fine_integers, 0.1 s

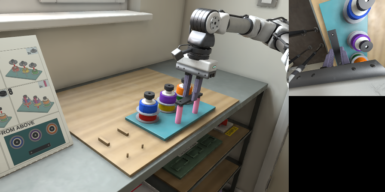R 530 48 100, 1 6 -100, 100 0 1, 21. Base. Camera 185 676 404, 59 -70 -41, -74 -67 7
52993,4803,10015,-21985,-21910,-694,2101,0,0,0

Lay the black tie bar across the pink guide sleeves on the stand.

52992,4803,9815,-21982,-21913,-694,1196,-7,-9,1
